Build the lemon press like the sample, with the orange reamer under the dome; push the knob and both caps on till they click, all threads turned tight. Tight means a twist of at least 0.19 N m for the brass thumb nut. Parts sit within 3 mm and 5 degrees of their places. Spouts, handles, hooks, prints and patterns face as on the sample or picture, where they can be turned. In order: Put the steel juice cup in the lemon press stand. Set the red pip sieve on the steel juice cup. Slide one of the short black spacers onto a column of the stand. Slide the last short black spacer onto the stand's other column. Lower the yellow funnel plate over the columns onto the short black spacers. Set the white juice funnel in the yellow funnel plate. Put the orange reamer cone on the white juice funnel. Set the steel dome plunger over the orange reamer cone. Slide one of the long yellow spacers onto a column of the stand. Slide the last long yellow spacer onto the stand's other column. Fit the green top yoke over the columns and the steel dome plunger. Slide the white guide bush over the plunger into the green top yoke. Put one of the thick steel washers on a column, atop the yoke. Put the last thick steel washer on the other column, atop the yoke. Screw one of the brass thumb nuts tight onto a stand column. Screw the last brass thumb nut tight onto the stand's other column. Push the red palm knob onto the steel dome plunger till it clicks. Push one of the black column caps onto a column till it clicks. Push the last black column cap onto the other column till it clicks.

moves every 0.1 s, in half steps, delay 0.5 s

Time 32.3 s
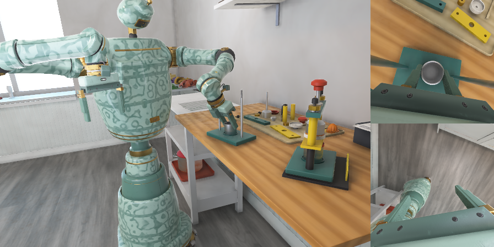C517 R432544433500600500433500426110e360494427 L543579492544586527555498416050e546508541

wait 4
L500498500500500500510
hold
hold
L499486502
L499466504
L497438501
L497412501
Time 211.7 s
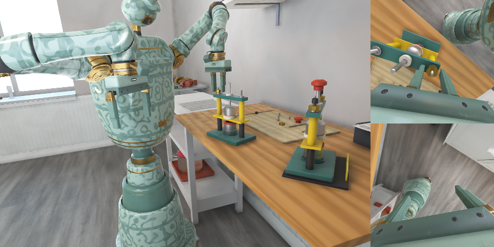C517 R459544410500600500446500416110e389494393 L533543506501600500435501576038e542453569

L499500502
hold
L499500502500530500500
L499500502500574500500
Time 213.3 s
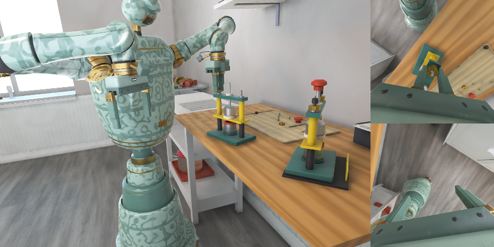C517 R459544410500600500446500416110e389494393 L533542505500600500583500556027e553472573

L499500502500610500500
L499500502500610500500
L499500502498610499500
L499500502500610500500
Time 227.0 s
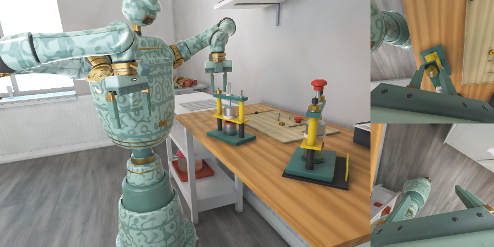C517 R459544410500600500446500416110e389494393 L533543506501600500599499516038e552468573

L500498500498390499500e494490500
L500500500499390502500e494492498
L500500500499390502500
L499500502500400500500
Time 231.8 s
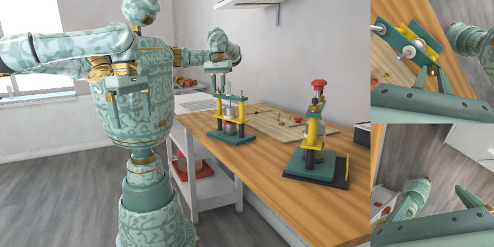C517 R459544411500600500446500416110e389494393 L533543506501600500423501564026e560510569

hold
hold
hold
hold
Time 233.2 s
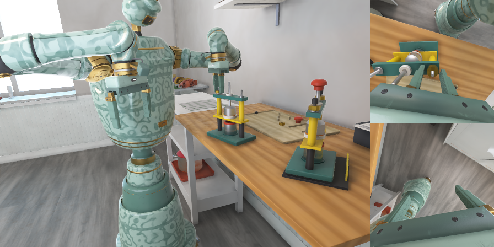C517 R459544410500600500446500416110e389494393 L533543506501600499467501594038e559514568

L499498502499392502500
L499498502499394502500
L500500500500396500500
L500500500500428500500
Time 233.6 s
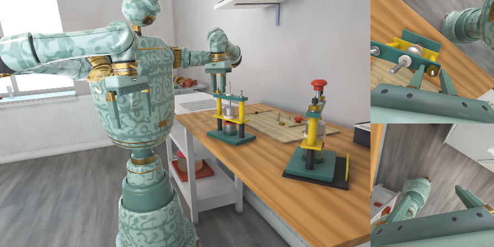C517 R459544410500600500446500416110e389494393 L533543506501600500421501561038e560507570

hold
L499498502500496500500
hold
L500500500500500500462
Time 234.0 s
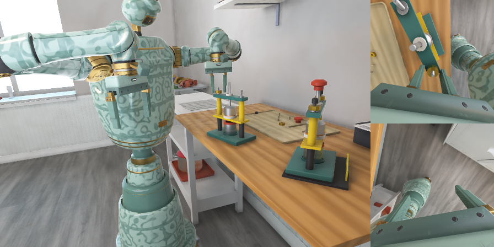C517 R459544410500600500446500416110e389494393 L533543506500600500401500486038e560499572

hold
L502500501
hold
L502500501499502497500
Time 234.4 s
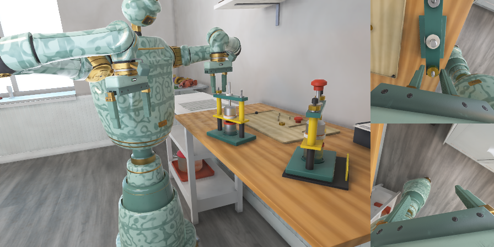C517 R459544410500600500446500416110e389494393 L533543506500600500407500464038e560498572

L502500501499510497500
L502500501499520497500
L502500501499520497500
hold
hold
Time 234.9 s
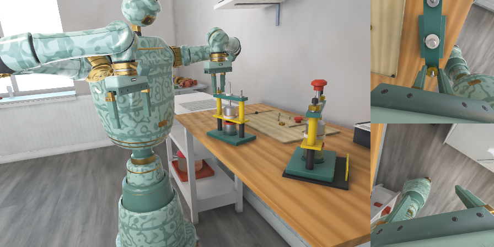C517 R459544410500600500446500416110e389494393 L533543506500600500407500464027e560498572

L502500501499504497510
hold
hold
hold
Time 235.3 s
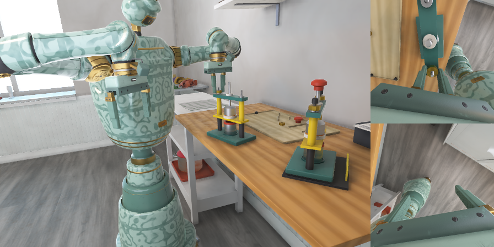C517 R459544410500600500446500416110e389494393 L533543506500600499404500472027e560499572

L498496499
L498478499
L500454500
L515438505500494500500
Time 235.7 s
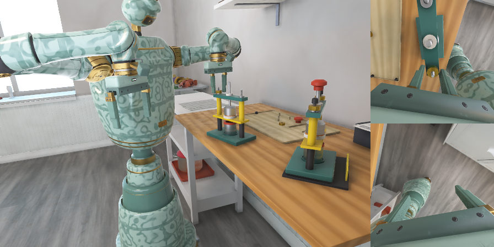C517 R459544410500600500446500416110e389494393 L533543506501600499404500473037e560499572

L535432510500486500507
L559470514500478500500
L579522515500470500500
L590556517500468500500
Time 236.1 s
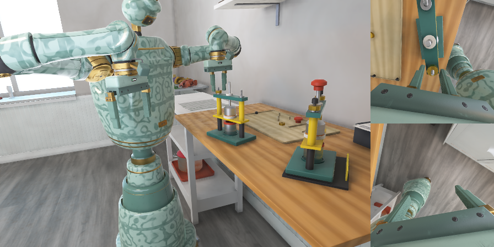C517 R459544410500600500446500416110e389494393 L533539506501600499403501474037e560495572

L589566518501468498500
L584568519501468498500
L584568519501468498500
L587568518501468498500
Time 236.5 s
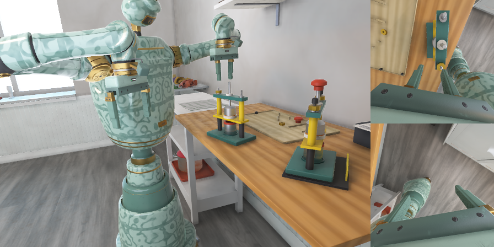C517 R459544410500600500446500416110e389494393 L545533508501600499409501459044e559492578

L587568518501468498500
L585568517500468500500
L585568517499468497500
L585568517499468497500
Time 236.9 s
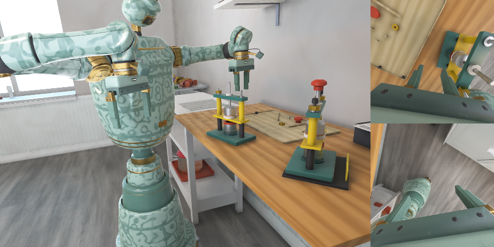C517 R459544410500600500446500416110e389494393 L563547512501600500421501439044e559502583

L585568517501468498500
L585566517501468498500
L581564516499468497500
L569556514499474496500
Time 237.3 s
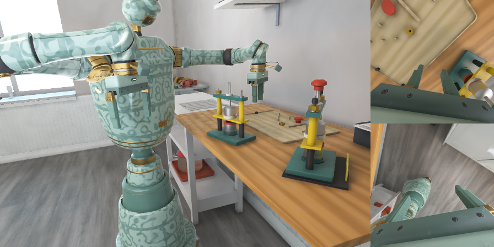C517 R459544410500600500446500416110e389494393 L582562516501600501438501422044e558511584

L554542510499480496500
L534526506499488497500
L518516502501494498500
L508506501501496498500
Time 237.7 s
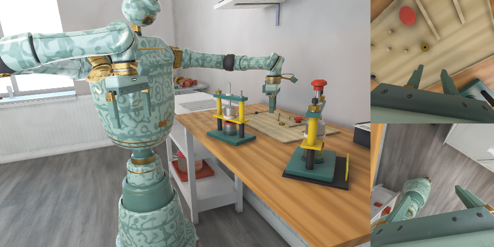C517 R459544410500600500446500416110e389494393 L600576520500600501458501409044e558517578

hold
L500500500
hold
hold
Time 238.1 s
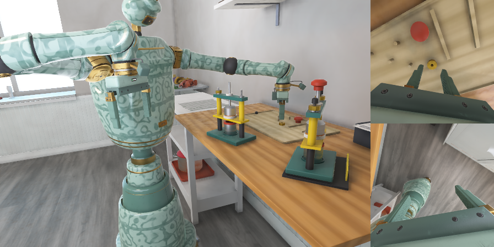C517 R459544410500600500446500416110e389494393 L608582522501600501467502405044e558520573

hold
L497514501499498502500
L497530501
L500534500497498501500
L500528500
L498516499
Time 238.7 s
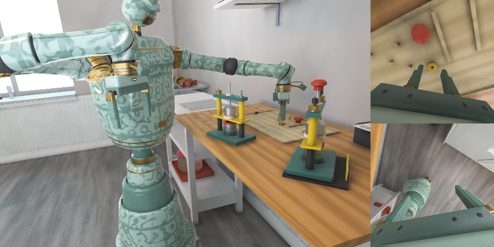C517 R459544410500600500446500416110e389494393 L609583522502600502468502405044e558521573

hold
hold
L499498502500500500460
L499498502500500500460
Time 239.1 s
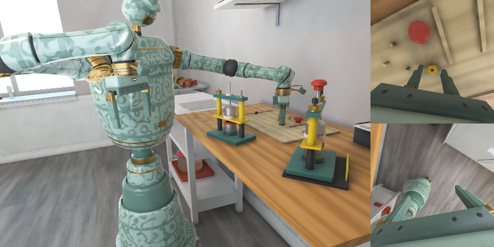C517 R459544410500600500446500416110e389494393 L609589522501600501470501405044e557524572

L500498500500500500460
L500498500500500500490
L500498500500500500490
L500500500500500500490
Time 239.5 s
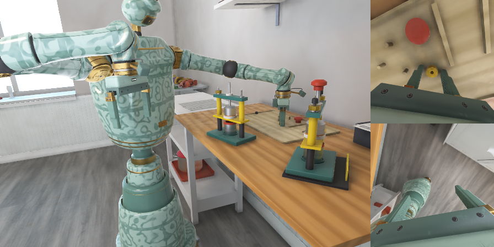C517 R459544410500600500446500416110e389494393 L608590521501600500470501405044e557524572

hold
hold
hold
hold
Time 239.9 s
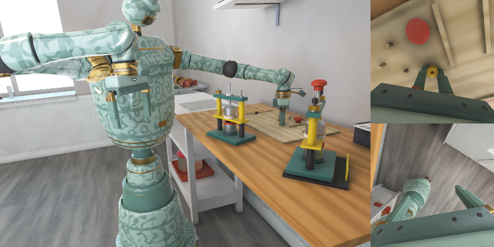C517 R459544410500600500446500416110e389494393 L609590522501600500470501405026e557524572

L496476499
L491452495500496500500
L471436481500486500500
L449432465500478500500
L437432455502474501500
L434434452501472503500
L433434449499472502500
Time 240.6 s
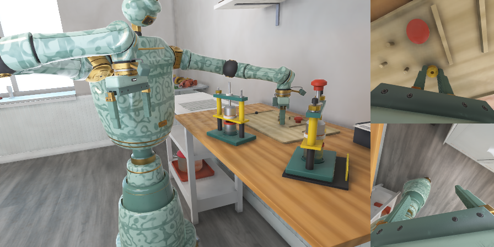C517 R459544410500600500446500416110e389494393 L608585521501600500471501404026e558522573

L432434451499472502500
L432432451499472502500
L432432451501470503500
L432434451502470501500
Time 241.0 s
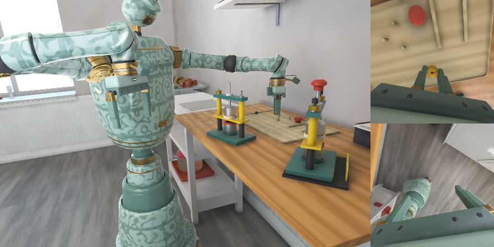C517 R459544410500600500446500416110e389494393 L596571512502600500489501401026e559515574

L432434451500472500500
L432434451499472502500
L432432451499472502500
L432432451499472502500
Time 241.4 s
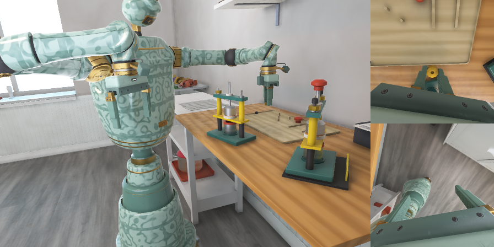C517 R459544410500600500446500416110e389494393 L582557501501600500510500400026e560507570

L432434451500472500500
L434438452500472500500
L437444455500472500500
L451470464499478502500
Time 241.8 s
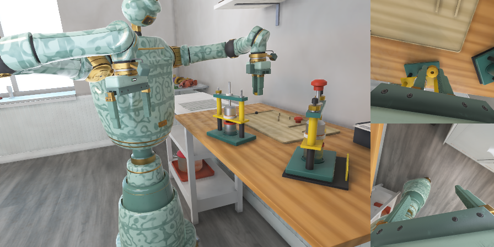C517 R459544410500600500446500416110e389494393 L568543490501600500531500405026e560495562

L466498475499486502500
L485510488
L494510498
L499506502
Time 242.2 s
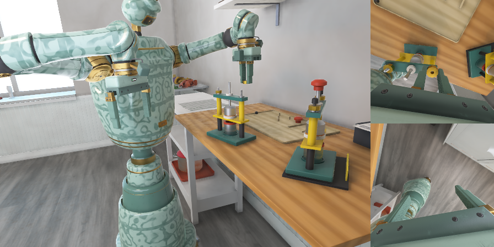C517 R459544410500600500446500416110e389494393 L554530480501600500550499413026e556482552

L499502502
L500500500
hold
hold
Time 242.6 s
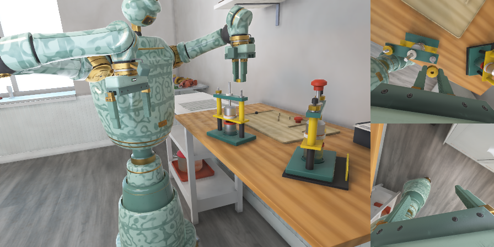C517 R459544410500600500446500416110e389494393 L549530476501600500555500417026e555481548

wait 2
L499502502
L501506503
L503508503
L505508504
L503510503
L503510503
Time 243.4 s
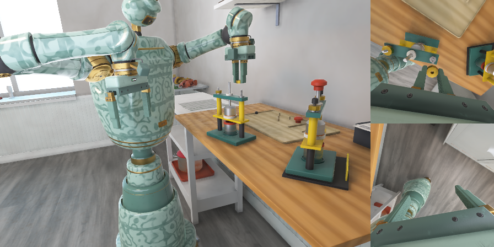C517 R459544410500600500446500416110e389494393 L549531476501600500555499417026e555482548

L503510503
L503508503
L503508503
L503510503
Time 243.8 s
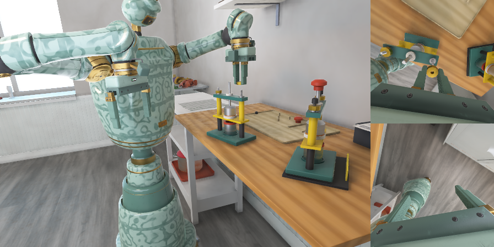C517 R459544410500600500446500416110e389494393 L550533477501600500555499417026e555483549

L501510503
L501510503
L499510502
L499510502
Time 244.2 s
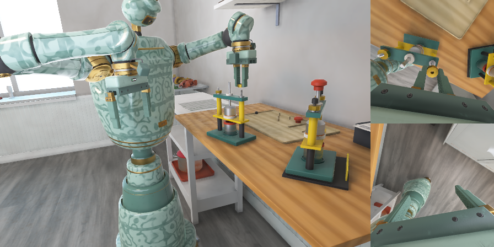C517 R459544410500600500446500416110e389494393 L551535477501600500555500417026e556485550

L499510502
L499510502
L499512502
L499512502
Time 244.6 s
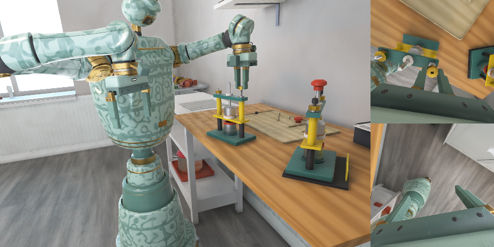C517 R459544410500600500446500416110e389494393 L551538478501600500555499417026e556486550

L499510502
L499510502
L499510502
L499510502
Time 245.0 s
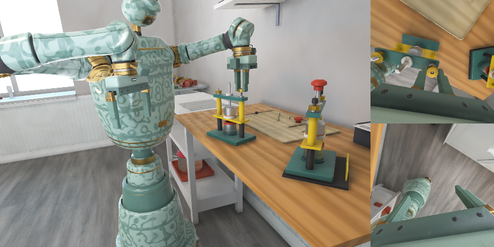C517 R459544410500600500446500416110e389494393 L551540478501600500555499417026e557488550

L499498502
hold
hold
hold
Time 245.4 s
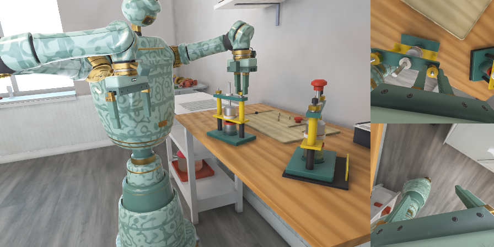C517 R459544410500600500446500416110e389494393 L551543478501600500555499417026e557489550

hold
hold
L501498503500540500500
L501498503501582498500
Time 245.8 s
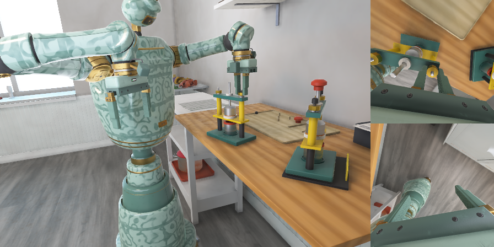C517 R459544410500600500446500416110e389494393 L551543478501600500555499417026e557489550

L501498503501598498500
L499498502500600500500
L499498502501600498500
L499498502501600498500
L500498500500600500500
L500498500501600498500
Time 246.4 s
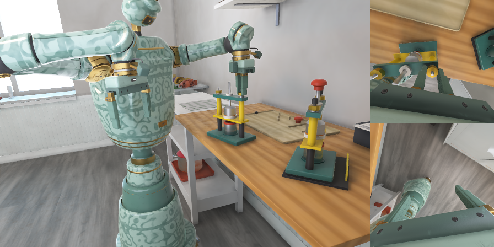C517 R459544410500600500446500416110e389494393 L551543478501600500511500401026e558494550

L500498500501600498500
L500498500501600498500
L500498500501600498500
L500498500500600500500
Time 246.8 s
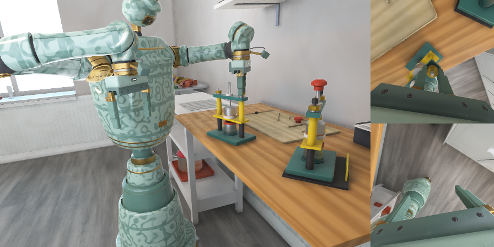C517 R459544410500600500446500416110e389494393 L551543478501600500440500420026e558501549

L500498500500600500500e499510497
L497498501498600499500
L497498501500600500500
L497498501500592500500
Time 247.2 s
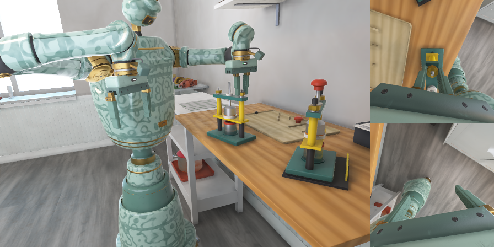C517 R459544410500600500446500416110e389494393 L551543478501600500402501482026e557508547

L497498501498558499500
hold
hold
hold
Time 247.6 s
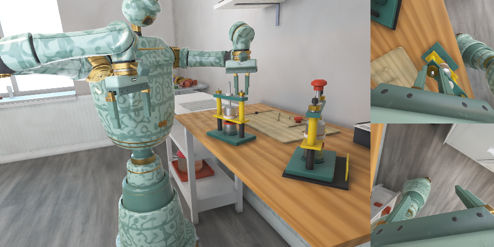C517 R459544410500600500446500416110e389494393 L551543478501600500416500554026e557512546

L497498501500500500512
hold
hold
L500500500
